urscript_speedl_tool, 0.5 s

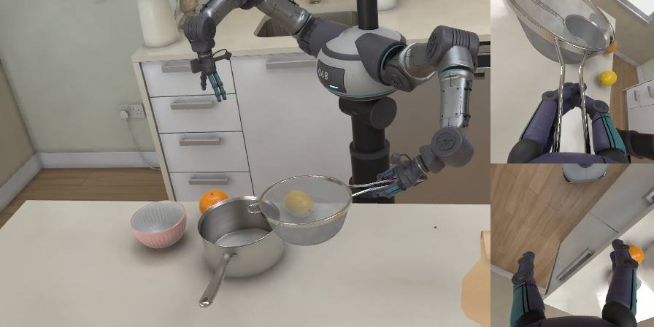R -185 633 1465, 0 100 0, 52 0 -85, 83, tips 0 -50 96, 8 49 97, -8 49 97. L 146 692 1002, -84 52 11, -5 -29 96, 0, tips 0 -7 89, 8 9 91, -8 12 90. Camera 851, -8 50 86, 99 15 0

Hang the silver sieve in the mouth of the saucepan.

speedl(in_tool([0.000, 0.000, 0.000, 0.00, 0.00, 0.00]), a=5) # right
rq_move(0) # right
set_thumb([0.000, 0.000, 0.000]) # right
set_index([0.000, 0.000, 0.000]) # right
set_middle([0.000, 0.000, 0.000]) # right
speedl(in_tool([0.127, 0.055, 0.130, -0.37, -0.16, 0.22]), a=5) # left
rq_move(254) # left
set_thumb([0.000, -0.007, 0.001]) # left
set_index([0.000, 0.009, -0.009]) # left
set_middle([0.000, 0.007, -0.004]) # left
